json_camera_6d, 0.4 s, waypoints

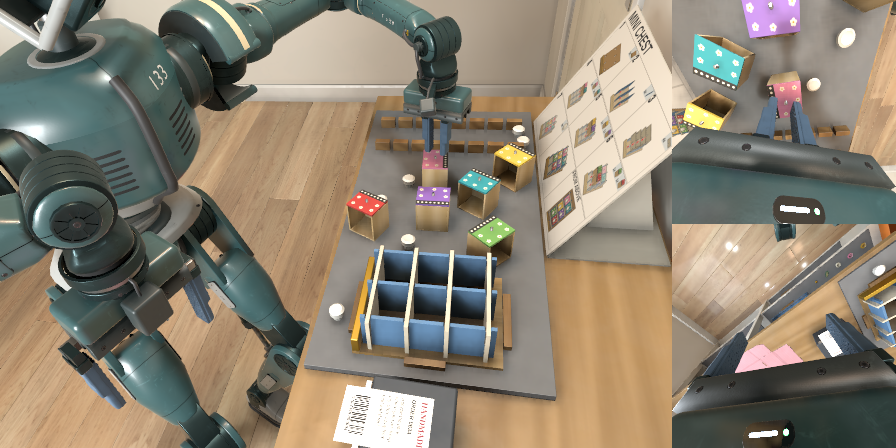R -183 132 551, 11 72 68, 60 -60 54, 110. L 191 -147 1002, 12 73 67, -85 -28 46, 20. Base. Camera 706, -11 -73 -68
{"right": {"position": [-0.183, 0.132, 0.551], "rotation": [-0.793, -0.345, 0.502, 0.598, -0.597, 0.535], "gripper": 0.110}, "left": {"position": [0.191, -0.147, 1.002], "rotation": [-0.519, 0.621, -0.587, -0.846, -0.276, 0.456], "gripper": 0.020}, "base": [0.000, 0.000, 0.000]}

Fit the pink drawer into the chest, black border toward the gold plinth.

{"right": {"position": [-0.183, 0.132, 0.551], "rotation": [-0.793, -0.345, 0.502, 0.598, -0.596, 0.536], "gripper": 0.110}, "left": {"position": [0.191, -0.152, 1.008], "rotation": [-0.526, 0.618, -0.583, -0.842, -0.283, 0.459], "gripper": 0.020}, "base": [0.000, 0.000, 0.000]}
